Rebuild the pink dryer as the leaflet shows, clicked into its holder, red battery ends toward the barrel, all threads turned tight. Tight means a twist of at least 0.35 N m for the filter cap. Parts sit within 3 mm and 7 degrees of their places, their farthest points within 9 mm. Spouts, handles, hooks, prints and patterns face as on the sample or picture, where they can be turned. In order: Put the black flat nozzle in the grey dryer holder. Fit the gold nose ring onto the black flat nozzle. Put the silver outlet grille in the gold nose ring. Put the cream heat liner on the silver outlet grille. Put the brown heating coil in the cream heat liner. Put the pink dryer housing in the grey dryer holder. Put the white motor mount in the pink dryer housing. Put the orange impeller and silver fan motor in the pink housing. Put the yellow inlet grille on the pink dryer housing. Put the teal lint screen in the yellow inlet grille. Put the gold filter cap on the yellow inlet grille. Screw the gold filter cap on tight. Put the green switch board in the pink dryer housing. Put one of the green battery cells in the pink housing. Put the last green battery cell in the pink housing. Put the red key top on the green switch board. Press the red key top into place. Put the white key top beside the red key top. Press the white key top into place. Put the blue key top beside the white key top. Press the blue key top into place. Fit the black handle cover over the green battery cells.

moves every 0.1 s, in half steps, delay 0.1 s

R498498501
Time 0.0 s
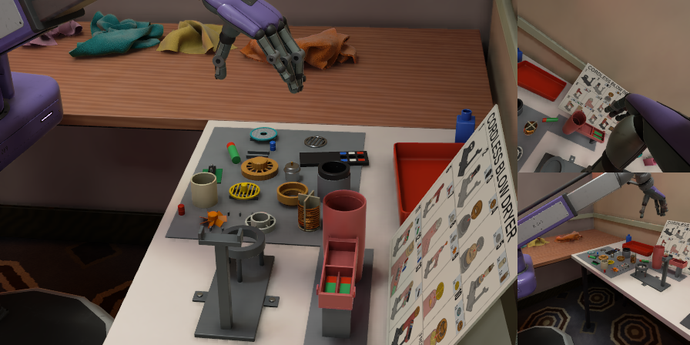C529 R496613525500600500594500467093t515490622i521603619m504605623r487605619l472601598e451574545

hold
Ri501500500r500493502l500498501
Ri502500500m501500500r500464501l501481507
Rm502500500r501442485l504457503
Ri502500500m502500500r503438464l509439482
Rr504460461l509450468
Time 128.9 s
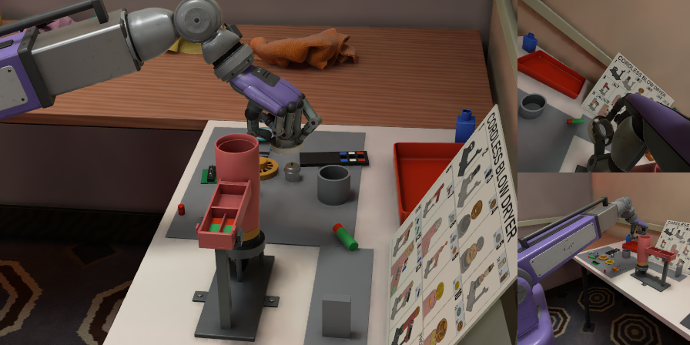C529 R503648544504600499594496468017t517522605i517575605m507533570r492528564l483531556e449605548

R453422435501484502500r500501498
R436440439500484500500
R431464445500488500500
R434492457499490503500
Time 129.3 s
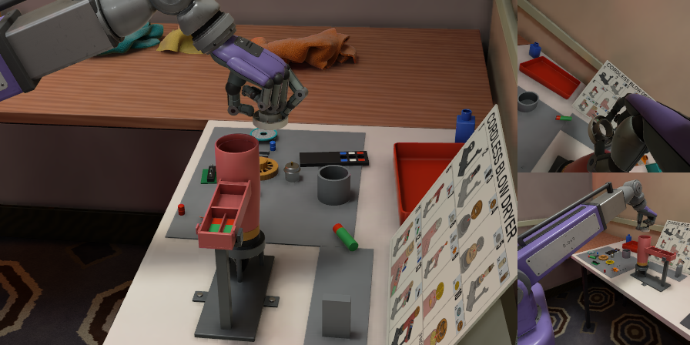C529 R496632531503600500598497478017t517522605i517575605m507533570r492528564l483531556e442592535

R450512471499492503500
R470524484
R487522492
hold
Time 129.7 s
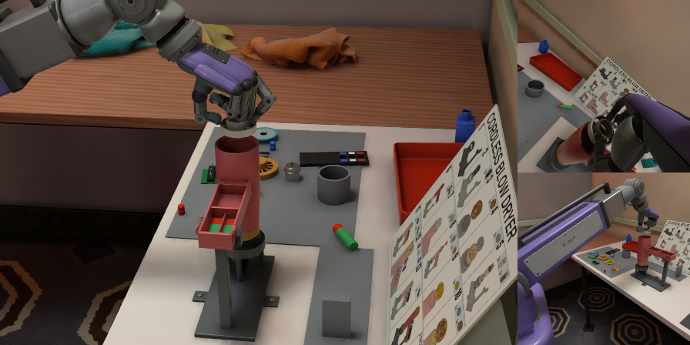C529 R486633525503600499599497484017t517522605i517575605m507533570r492529563l483531556e433593529

hold
hold
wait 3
R499504498500496507500
R498510497499492513500
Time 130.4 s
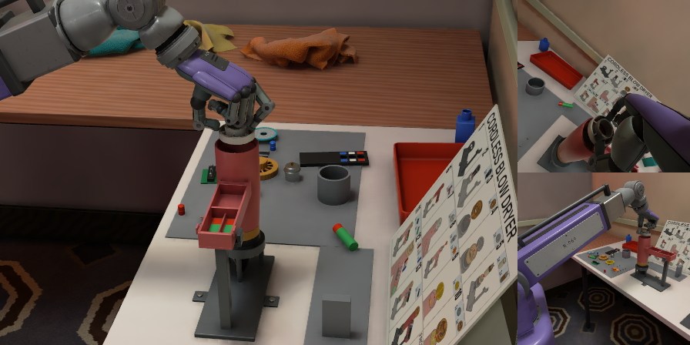C529 R485635525502600499599498484017t517522605i517575605m507533570r492529563l483531556e433595528

R499514496499494513500
R499514498500498507500
R497512499501500504500
R497510499
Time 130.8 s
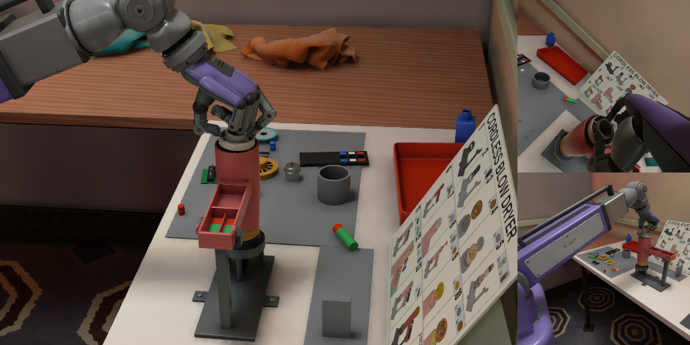C529 R485638524495600499599505487017t517522605i517575605m507533570r492529563l483531556e436595528

R499508498
hold
R501500497
R502500499
